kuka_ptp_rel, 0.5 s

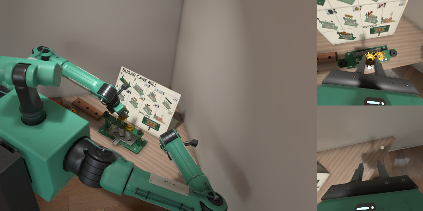R joints 57 71 -77 125 -133 86 103, 488 -402 172, 29 -30 -91, -72 -69 0, 41. L joints 79 25 -96 111 -126 75 72, 553 2 192, 38 -14 -91, -34 -94 0, 25. Torso joints 743. Base. Camera -395 -699 1443, 63 33 -71, 54 -84 8

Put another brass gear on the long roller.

L: PTP_REL {A1 -1.05, A2 -0.07, A3 -0.61, A4 -0.59, A5 -1.19, A6 -0.83, A7 -0.20}
L: GRIP(0.0)
